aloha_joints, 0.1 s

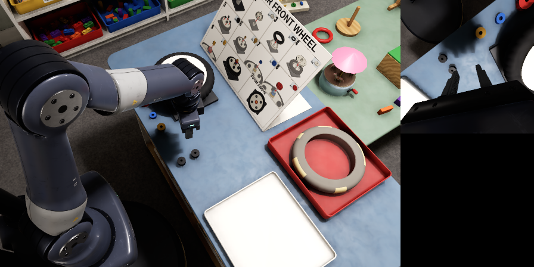R joints -17 27 98 1 55 33, 436 121 83, -1 1 -100, 27 96 0, 42. Torso joints 412. Base. Camera 249 -266 843, 24 41 -88, 86 -51 0
[-0.302, 0.473, 1.712, 0.015, 0.966, 0.569, 0.38, 0.412, 0.000, 0.000, 0.000]

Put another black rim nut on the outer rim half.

[-0.233, 0.417, 1.864, 0.011, 0.873, 0.289, 0.38, 0.412, 0.000, 0.000, 0.000]
